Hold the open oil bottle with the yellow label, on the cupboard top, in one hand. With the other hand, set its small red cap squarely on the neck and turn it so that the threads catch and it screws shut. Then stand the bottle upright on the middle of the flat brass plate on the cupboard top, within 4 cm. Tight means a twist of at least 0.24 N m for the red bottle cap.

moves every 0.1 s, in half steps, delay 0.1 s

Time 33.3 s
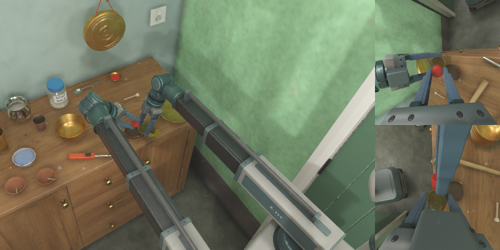C550 R490784472474596486452500588050e523723462 L484771470558575532435566463027e462723428

L502500497563588539500
L502500497565588540500
L501500494565588540500
L500500496565588540500
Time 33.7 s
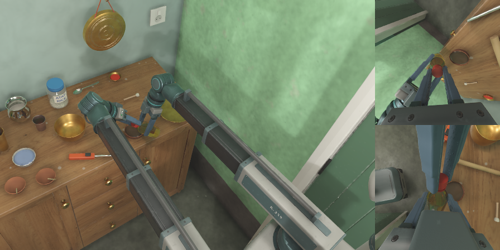C550 R490784472475596486452500588050e522723462 L485771470558575532420545539027e462723428

L500500496563588539500
L500502496563588539500
L500502496563586539500
L500500496560580537500
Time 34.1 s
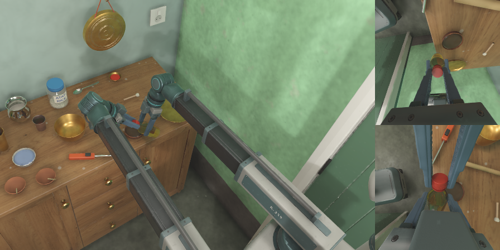C550 R489784472474596486452500588050e522723462 L485771470558575532457495590027e462723428

L499500497555574534500
L499500497544560528500
L498500496532546521500
L498500496518526513500
